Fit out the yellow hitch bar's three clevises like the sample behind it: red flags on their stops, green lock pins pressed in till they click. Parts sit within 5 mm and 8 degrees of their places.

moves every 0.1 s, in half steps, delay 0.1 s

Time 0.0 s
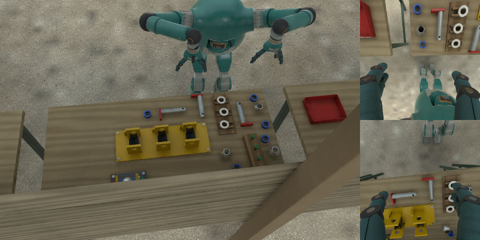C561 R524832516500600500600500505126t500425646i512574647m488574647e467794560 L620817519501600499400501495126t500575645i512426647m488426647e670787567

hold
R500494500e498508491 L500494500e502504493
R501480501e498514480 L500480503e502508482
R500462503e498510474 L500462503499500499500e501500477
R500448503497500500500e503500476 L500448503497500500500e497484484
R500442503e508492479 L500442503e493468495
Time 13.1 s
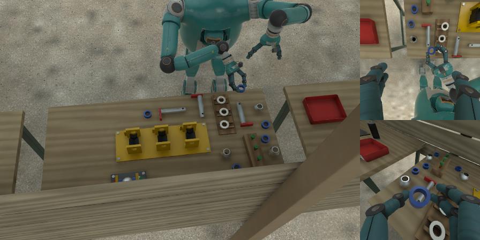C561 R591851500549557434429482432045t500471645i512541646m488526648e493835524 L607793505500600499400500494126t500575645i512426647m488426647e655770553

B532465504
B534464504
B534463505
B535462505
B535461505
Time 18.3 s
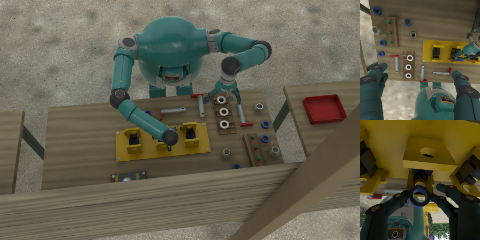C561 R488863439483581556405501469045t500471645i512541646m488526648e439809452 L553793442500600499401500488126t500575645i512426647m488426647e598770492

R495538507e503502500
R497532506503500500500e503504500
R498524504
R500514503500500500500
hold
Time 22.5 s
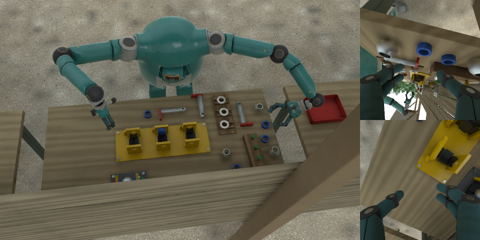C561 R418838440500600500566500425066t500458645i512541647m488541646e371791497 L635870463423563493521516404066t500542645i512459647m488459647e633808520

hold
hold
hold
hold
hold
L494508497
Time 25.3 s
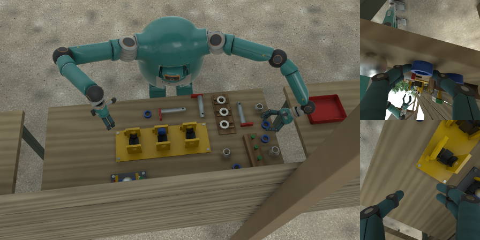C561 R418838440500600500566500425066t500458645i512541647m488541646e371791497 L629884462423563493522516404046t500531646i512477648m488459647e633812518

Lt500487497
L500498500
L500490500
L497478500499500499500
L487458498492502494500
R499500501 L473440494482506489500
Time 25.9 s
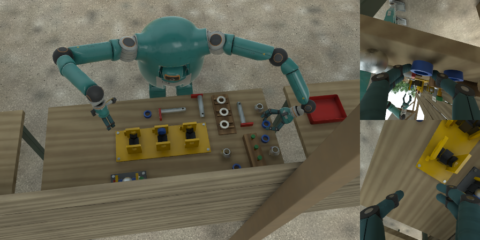C561 R418838440500600500566500425066t500458645i512541647m488541646e371791497 L628881461423564492522516404045t500530646i512476647m488459647e633811519

L452432489470512481500
L434432487460516474500
L417436483456520469500
L405444481455524465500
L391452477454526461500
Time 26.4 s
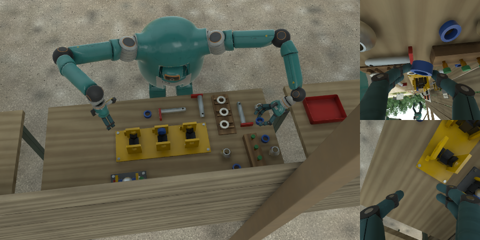C561 R418838440500600500566500425066t500458645i512541647m488541646e371791497 L613864458437575480508480402045t500530645i512476648m488459647e635797538

L381458476454528458500
L374466477457532455500
L374474477459534451500
L377480477463532450500
L381486476469532450500e486488416
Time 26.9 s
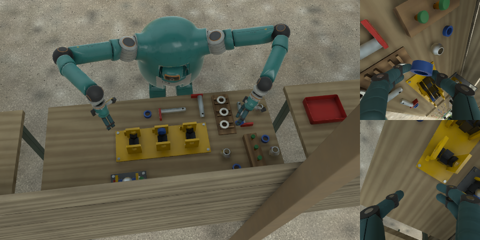C561 R418838440500600500566500425066t500458645i512541647m488541646e371791497 L581855451463584461467449421045t500530645i512476648m488459647e634793542

L382490474473532449500e472482385
L378494473473532446500e451476359
L378498473474530445500e426474343
L381500473479530444500e394470337
L382510474486530443500e366472343
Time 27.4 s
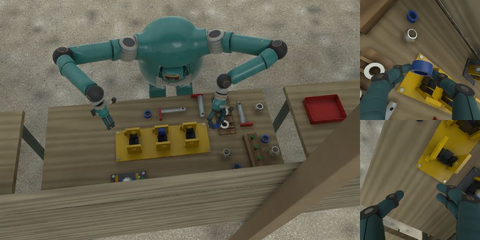C561 R418839440500600500566500425066t500458645i512541647m488541646e371791497 L550853444492584447424460449045t500530645i512476648m488459647e624788510

L385514474489528443500e343478362
L398526479491526449500e346490392
L421528485495520462500
L454532493497512476500
L482528498
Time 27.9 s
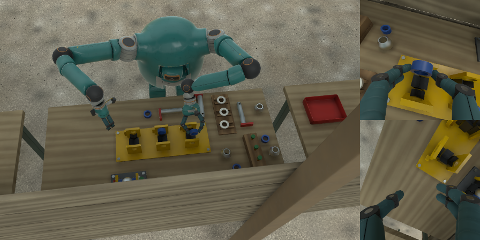C561 R418839440500600500566500425066t500458645i512541647m488541646e371791497 L524858438516578439405496470045t500530645i512476648m488459647e587784478

L496516498
hold
hold
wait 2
L501500501
hold
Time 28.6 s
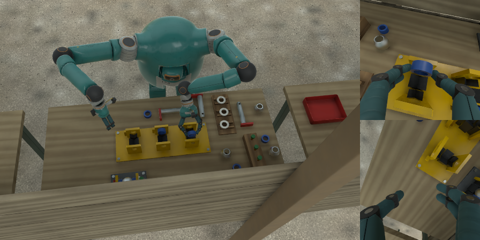C561 R418838440500600500566500425066t500458645i512541647m488541646e371791497 L523861438517577439404498471045t500530645i512476648m488459647e582786475

hold
hold
L499508499499500499500
L499518496
L502530493496500498500
L502538493494498500500
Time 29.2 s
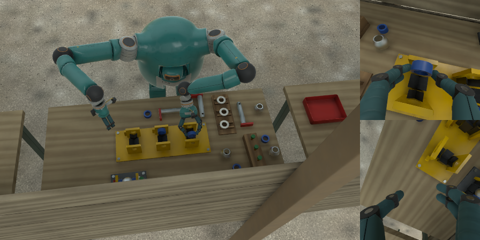C561 R418838440500600500566500425066t500458645i512541647m488541646e371791497 L523863437517577438404498471045t500530645i512476648m488459647e582787474

L502538493
L500532494497500500500
L502520496
L500512497
L500506500
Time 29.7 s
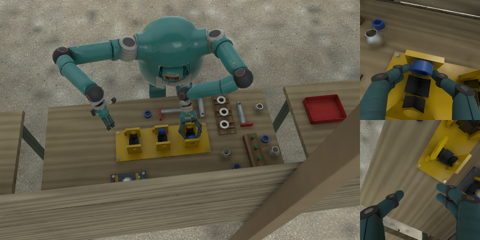C561 R418838440500600500566500425066t500458645i512541647m488541646e371791497 L524872435518575436404497471045t500530645i512476648m488459647e580794472

hold
hold
Lt500499500i500502500
L500502500501500499500t500500501i500501500
Lt500501500i500499500m500498500
Lt500502500i500498500m500497500
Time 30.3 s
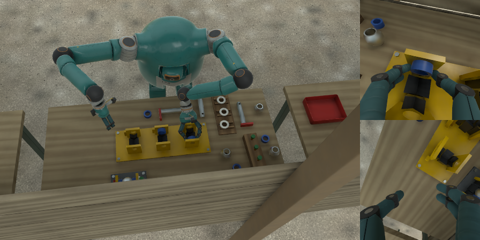C561 R418838440500600500566500425066t500458645i512541647m488541646e371791497 L524873436518575436404498471047t500531646i512475648m488459647e580794472

Lt500503499i500496499m500495500
Lt500509499i500488499m500492500
Lt500510500i500485499
Lt500507500m500498500
L500498500m500502500
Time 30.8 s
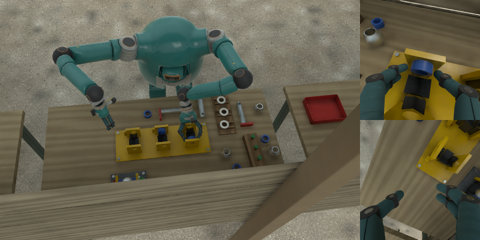C561 R418839440500600500566500425066t500458645i512541647m488541646e371791497 L524873436518575436404498471063t500539645i512465647m488452647e580794471

L500490503i500498500m500505500
L498478507m500507500e500478506
L499458511
L499438514
L520428498497496497500
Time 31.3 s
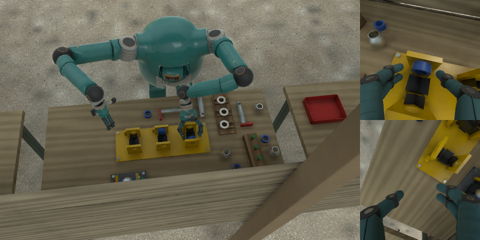C561 R418838440500600500566500425066t500458645i512541647m488541646e371791497 L524868437518575436404498471066t500542645i512459647m488457647e580790473

L548428476496492493500
L573446456496490490500
L591466442495490488500e549484531
L600486434494490487500e545494526
L600496431494488487500
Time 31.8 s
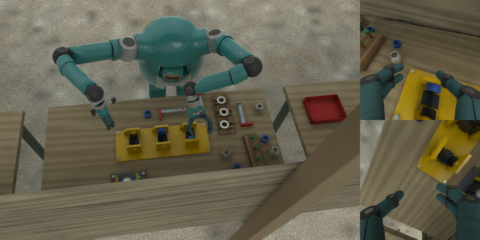C561 R418839440500600500566500425066t500458645i512541647m488541646e371791497 L538852430527571435406503465066t500542645i512459647m488458647e590782480

L600510434494488487500
L600522434494490487500
L598542436494490484500
L595558438494488484500e509540489
L576568450494490487500e497544481
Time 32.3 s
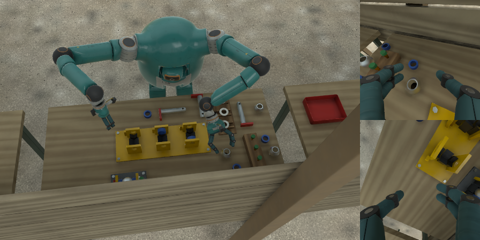C561 R418838440500600500566500425066t500458645i512541647m488541646e371791497 L568858410544562435412514454066t500542645i512459647m488458647e599789482

L553570463495492491500e493546480
L531560480497494494500
L510536493497498497500
L501518499
hold
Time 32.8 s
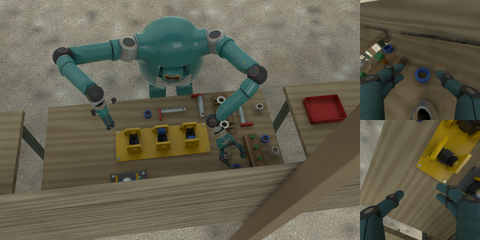C561 R418838440500600500566500425066t500458645i512541647m488541646e371791497 L578871403551558436416518449066t500542645i512459647m488458647e598797479

hold
L499500501
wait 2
L504508496
L508518490
L511532485
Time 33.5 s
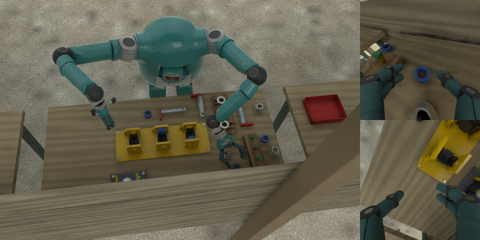C561 R418838440500600500566500425066t500458645i512541647m488541646e371791497 L579873402551557436416517449066t500542645i512459647m488458647e598798479

L511536482
L511536485
L509528489
L506520492
L503512494
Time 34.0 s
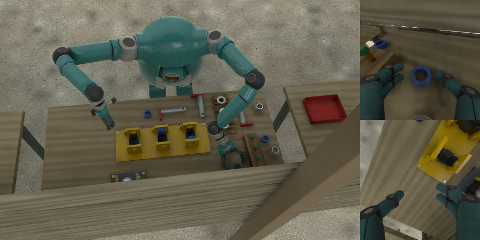C561 R418838440500600500566500425066t500458645i512541647m488541646e371791497 L581882399551557436416517449066t500542645i512459647m488458647e597804477

L501506499
hold
hold
hold
Lt500487500m500512500
Lm500511501
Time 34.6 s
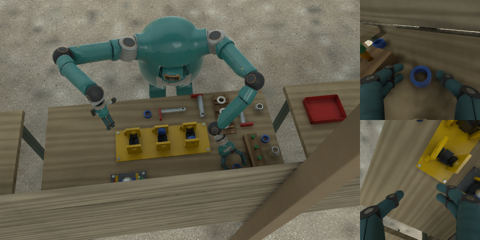C561 R418838440500600500566500425066t500458645i512541647m488541646e371791497 L581883398551557436416517449063t500540646i512459647m488460647e597805477

Lm500511501
Lm500510500
Lt500497500m500511500
Lm500510499
Lm500512498
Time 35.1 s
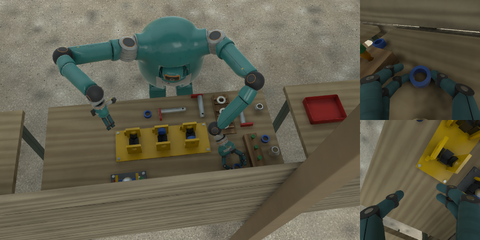C561 R418838440500600500566500425066t500458645i512541647m488541646e371791497 L581883398551557436416517449046t500530646i512459647m488473648e597805477

Lt500496499m500513497
Lt500495498
Lt500493498
Lt500491497
Lt500489497
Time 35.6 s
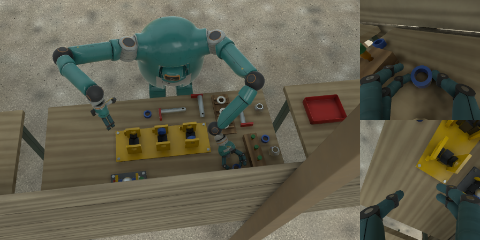C561 R418839440500600500566500425066t500458645i512541647m488541646e371791497 L581883398551557436416517449046t500531646i512459647m488476648e597805477

hold
L501490499
L500478500503500500500
L491454505511500501500
L480432513524500503500e494442508
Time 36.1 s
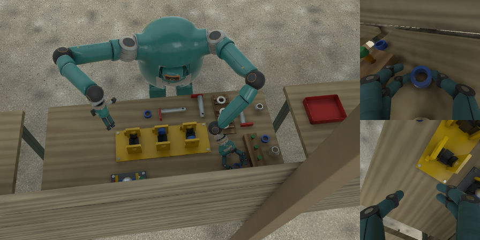C561 R418839440500600500566500425066t500458645i512541647m488541646e371791497 L581880398551559437416518449045t500530645i512459647m488476648e597804477

L459414526545502505500
L437406541565504509500
L415414555574506514500
L402430564578510518500
L402452567574512522500
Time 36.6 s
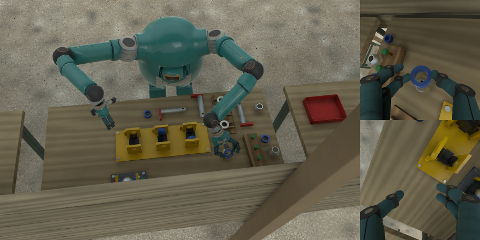C561 R418838440500600500566500425066t500458645i512541647m488541646e371791497 L566859410544586473412534465045t500530645i512459647m488475648e591788478

L400464569571512525500
L399480573569512529500
L394490574571512533500
L394506574569512537500
L399518573565510539500
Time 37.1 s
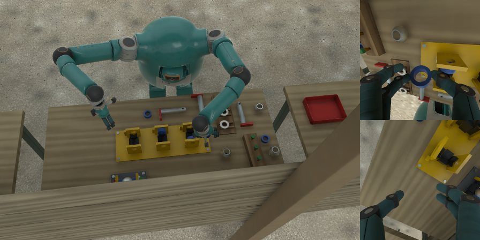C561 R418838440500600500566500425066t500458645i512541647m488541646e371791497 L538852430520594529402522496045t500530645i512459647m488475648e576790472

L422530557551508532500
L450536537533506524500
L475532520516502512500
L493524507
L499512501
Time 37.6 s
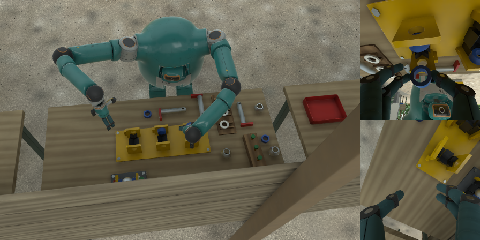C561 R418838440500600500566500425066t500458645i512541647m488541646e371791497 L523860442503581558400500506045t500530645i512459647m488475648e568804467

hold
hold
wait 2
L501508501501500501500
L500518503504502502500
L500532508506504500500
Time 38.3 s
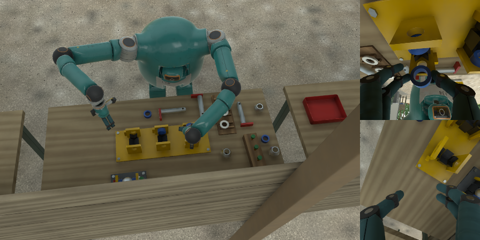C561 R418838440500600500566500425066t500458645i512541647m488541646e371791497 L523862442503581559400499506045t500530645i512459647m488475648e568806467

L498540510507504499500
L500540508506502500500
L501534507
L500522506
L500514503
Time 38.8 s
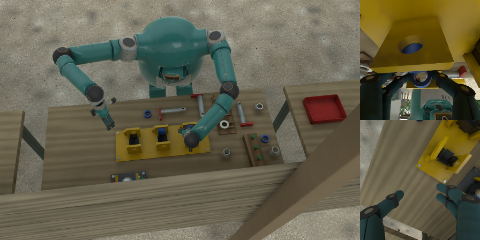C561 R418839440500600500566500425066t500458645i512541647m488541646e371791497 L523871445504578562400499508045t500530645i512459647m488475648e567812466

hold
hold
hold
Lt500499500m500509498
L500500500500502500500t500499500m500503499
Lt500501500i500499500m500499500
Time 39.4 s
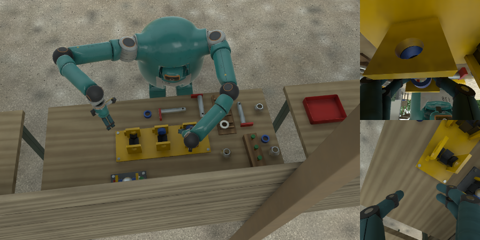C561 R418838440500600500566500425066t500458645i512541647m488541646e371791497 L522872445504579562400499508046t500530645i512459647m488475648e567813466

Lt500501500i500497500m500497500
Lt500503500i500496500m500496500
Lt500504500i500495500m500496500
Lt500509500i500492500m500485499
Lt500508500i500496500
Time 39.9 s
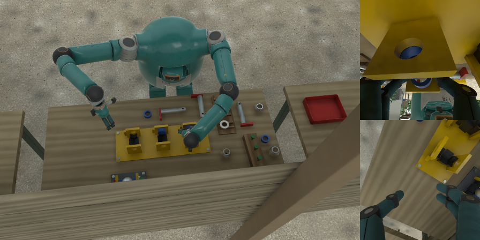C561 R418839440500600500566500425066t500458645i512541647m488541646e371791497 L523872445504578562400499509053t500534645i512456647m488472648e567813466

Li500500499m500490499
Lt500503500i500503500
L501492499t500505500i500501500m500495499
L500482494t500505500i500501500
L502462487i500502500e490476501
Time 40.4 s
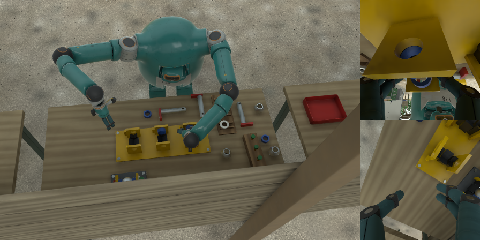C561 R418839440500600500566500425066t500458645i512541647m488541646e371791497 L523872445504578562400499509069t500542645i512453647m488458647e567813466

L504444483499500501500e490466501
L524434481490500504500i500501500
L556442484478500509500
L590454486468502515500
L615470487458504519500
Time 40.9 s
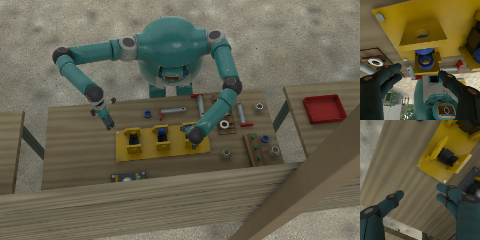C561 R417839440500600500566500425066t500458645i512541647m488541646e371791497 L528858440502583555400496509074t500546645i512455647m488455646e572803468

L628480490451504520500
L631488490449504519500e647472597
L631494490451506517500
L631498490450506516500
L632502491450506513500
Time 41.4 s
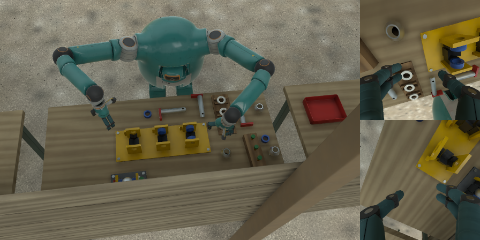C561 R418838440500600500566500425066t500458645i512541647m488541646e371791497 L560854436487598516403484518074t500546645i512455647m488455646e610795489

L632502491450506513500
L631506490448506512500
L629510488448504512500
L629516488447504510500
L627520488447504507500
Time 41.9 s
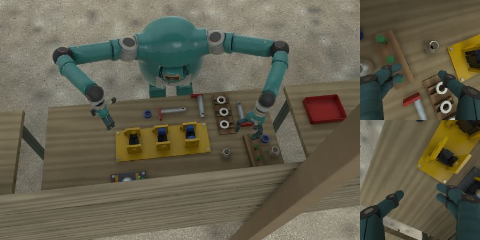C561 R418838440500600500566500425066t500458645i512541647m488541646e371791497 L595855432475592471406484531074t500546645i512455647m488455646e632797521

L622524489449504506500
L610528490453502505500
L600532491457500503500
L588540490460500501500
L574546492466500501500
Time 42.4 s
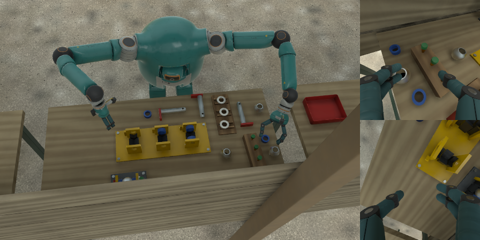C561 R418838440500600500566500425066t500458645i512541647m488541646e371791497 L625861429468570436408493539074t500546645i512455647m488455646e636799538

L544540495479500500500
L519526497490500498500
L501510499
hold
hold
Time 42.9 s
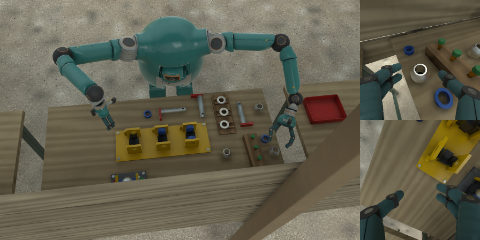C561 R418838440500600500566500425066t500458645i512541647m488541646e371791497 L636869427468558425408500539074t500546645i512455647m488455646e637805537

hold
hold
L497510494t500497500i500502500m500502500
L495522488t500487499i500510499m500510499
L491536484t500496500i500503500m500503500
L490544480t500486498i500511499m500512499
